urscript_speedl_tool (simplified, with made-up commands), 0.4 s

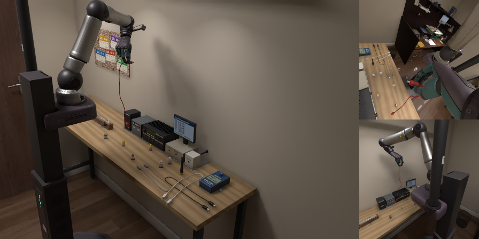R -275 415 1772, 12 99 -5, -20 -2 -98, 7, tips 15 37 124, 24 59 126, 6 59 125, -10 42 56, -22 42 51. Base. Camera 969, 2 40 92, 100 -4 0

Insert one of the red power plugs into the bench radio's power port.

speedl(in_tool([-0.151, -0.028, 0.197, 0.04, 0.11, -0.08]), a=5)
rq_move(255)
set_thumb([0.000, 0.000, 0.000])
set_index([0.000, 0.000, 0.000])
set_middle([0.000, 0.000, 0.000])
set_ring([0.000, 0.000, 0.000])
set_little([0.000, 0.000, 0.000])
set_base([0.000, 0.000, 0.000])
